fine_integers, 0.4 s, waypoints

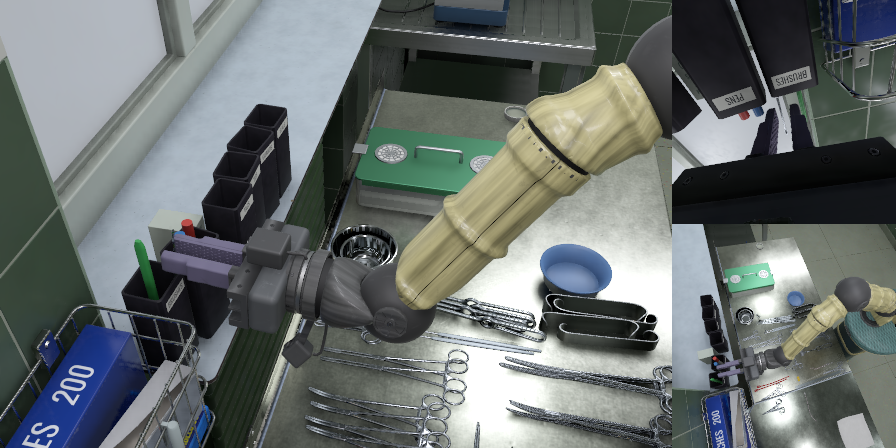R 810 86 1210, 100 -3 5, 3 100 5, 16. Camera 540 530 1687, 18 -73 -66, -97 -23 -1
81037,8591,121038,627,15164,162,1618

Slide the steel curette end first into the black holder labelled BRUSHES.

80041,8259,121042,605,15296,107,1615
